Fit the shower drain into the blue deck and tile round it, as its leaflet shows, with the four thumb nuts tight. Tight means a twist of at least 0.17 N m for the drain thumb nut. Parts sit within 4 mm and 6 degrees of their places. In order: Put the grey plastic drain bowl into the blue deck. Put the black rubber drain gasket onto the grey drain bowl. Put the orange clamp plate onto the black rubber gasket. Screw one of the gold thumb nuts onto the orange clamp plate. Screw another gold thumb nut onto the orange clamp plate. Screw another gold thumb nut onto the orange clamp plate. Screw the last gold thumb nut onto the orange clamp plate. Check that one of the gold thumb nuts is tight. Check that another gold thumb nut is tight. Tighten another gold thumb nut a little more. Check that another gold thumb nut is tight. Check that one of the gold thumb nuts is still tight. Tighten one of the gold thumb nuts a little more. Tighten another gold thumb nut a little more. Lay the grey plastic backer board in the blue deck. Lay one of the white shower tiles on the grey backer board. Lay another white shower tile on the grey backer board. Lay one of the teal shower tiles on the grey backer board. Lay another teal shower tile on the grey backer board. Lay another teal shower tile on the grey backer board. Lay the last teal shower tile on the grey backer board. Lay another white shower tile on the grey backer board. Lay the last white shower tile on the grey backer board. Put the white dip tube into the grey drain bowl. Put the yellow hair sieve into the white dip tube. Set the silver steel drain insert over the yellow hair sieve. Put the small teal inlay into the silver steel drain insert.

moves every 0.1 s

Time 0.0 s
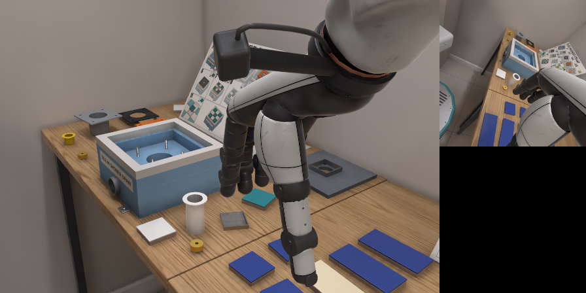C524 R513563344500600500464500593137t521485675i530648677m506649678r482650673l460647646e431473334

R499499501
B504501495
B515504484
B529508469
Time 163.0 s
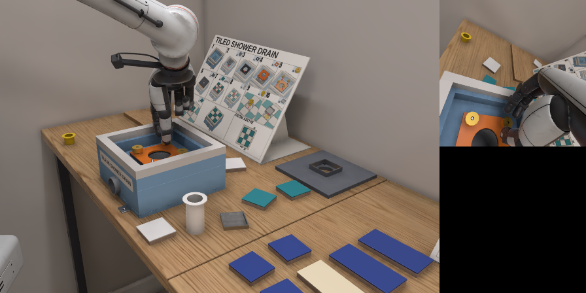C524 R468596483501600500471501596027t521543676i534590678m509591678r486557594l469556585e401489398

R500500499500454502500m500499500
R500501500499451502500
R500504500498449502500
R501506500498454502500t500502501i500495500m500498501
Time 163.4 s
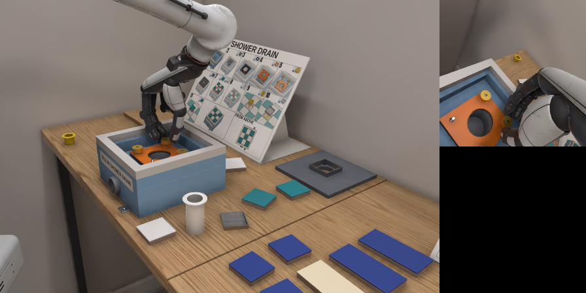C524 R468596483501600501414500551025t521543676i534590678m509587677r486557594l469556585e417499410

R500506500498473502500t500504501i500494500m500497501
R499504501i500493499m500496500
Rt500506500i500495500m500496500
R499500499t501503499i500498499m500499500
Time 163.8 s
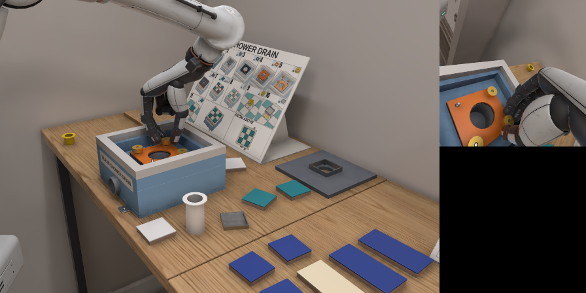C524 R468598483499600500407500538017t521546677i534584679m509584678r486557594l469556585e422504415

Rt501507498i499497499m500498499r500501498l501500498
Rt501511497i499495498m500496498r500500496l501500496
R499500499500505500500t501508498i499496499r500500496
R499500499500523500500m500497499r500500496l501501496
R498500499500541500500r500500496l501501496
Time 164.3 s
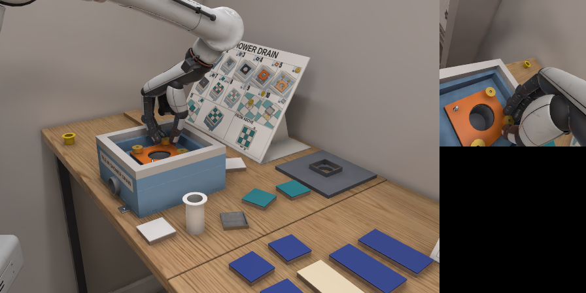C524 R468598483499600499414500550015t521548677i534584678m510583678r486557589l470556581e421502413

R498500499500550499500t501509497i499496498r500501496
R498500499500552498500t502510497i499495498m499496498r500501496l500501497
R497500499500549498500t502511497i499494498r500501496l500501497
R497499499501545498500i499495499r500501496l500501497
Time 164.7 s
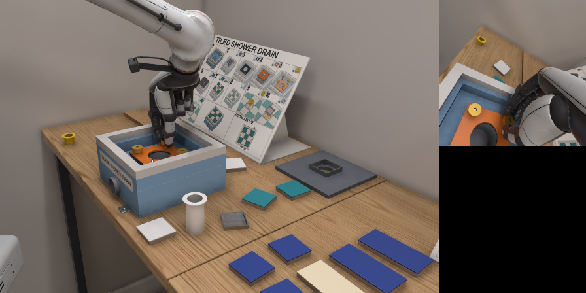C524 R468598483498600498470501595015t521548676i534583678m509584677r486558584l470558576e406491400

R498499499501541498500r500501496l500501497
R498499499501534498500l500501497
R498499500501526498500r499502498
R498499500500523498500
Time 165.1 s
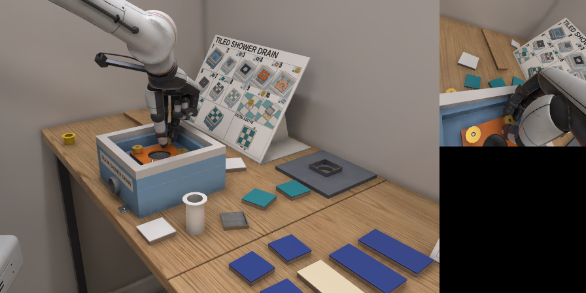C524 R468598483498600500521501598015t521548677i534584678m509584677r486559580l469559573e394487393

R498499500500522499500
R498500500500522499500t501510497r500502499
R498499500500519499500
R499499500499517499500
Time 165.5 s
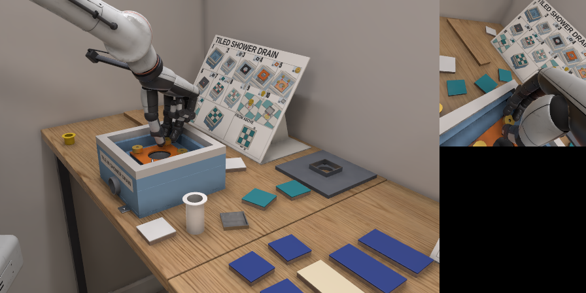C524 R468598483499600500551501586014t520548676i534584678m509584678r486561579l469559572e388486390

R499500500499516499500
R499500500500516500500
R499500500500516500500
R499500501499516500500
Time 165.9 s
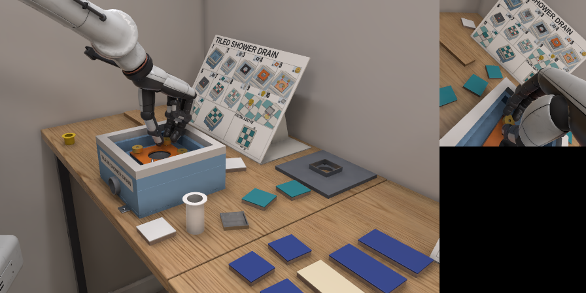C524 R468598483499600501568500574014t520549676i534584678m509584678r486561579l469559572e385486388

R499500501499516501500
R499500501499517501500
R499500501499519500500
R499500501499520500500
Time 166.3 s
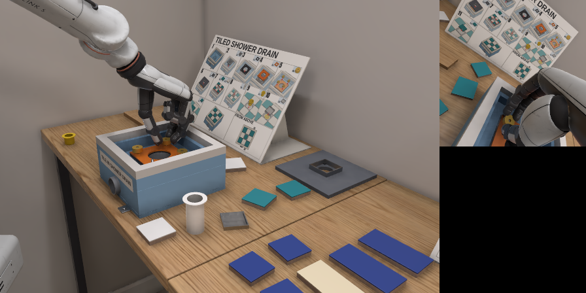C524 R468598483499600500584501555014t520549676i534584678m509584678r486561579l469559572e385486389

R499499500499520500500
R499499500499520500500t503509497m500494497
R499500501499525500500
R499500501499536500500
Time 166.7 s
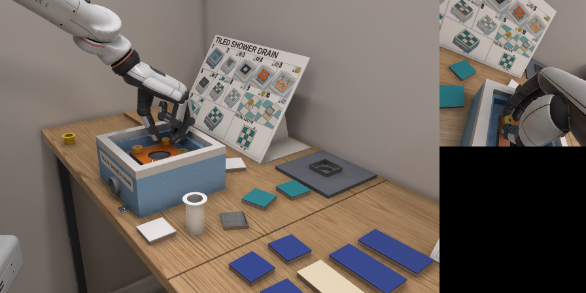C524 R468598483499600500598501521014t521549676i534584678m509584677r486561579l469559572e386486393

R500499501499545499500
R500499501499549499500
R500499501499551500500
R500500501499552501500
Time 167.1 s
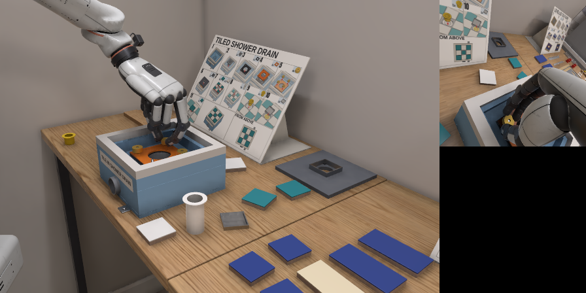C524 R468598483500600501592500460015t522548676i534584678m509584677r486561579l469559572e393491410

R500500501498552501500
R501499500498553501500
R501500500499555501500
R501500500500555501500
